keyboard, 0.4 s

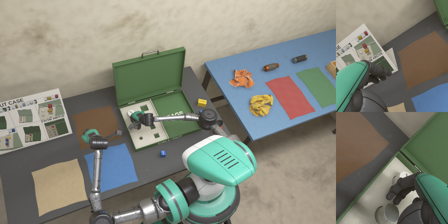R -11 1591 926, 0 100 -1, -53 1 84, 41, tips 15 18 125, 24 75 125, 6 75 126, -10 41 66, -22 40 59. L -200 1353 668, 1 100 1, 53 0 -85, 96, tips 15 12 123, 21 -106 124, 4 -106 125, -13 -107 122, -28 -104 102. Base. Camera 1637, 10 83 54, 99 -12 0

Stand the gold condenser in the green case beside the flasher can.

R> d1 r25 x1 little 1 -1 0
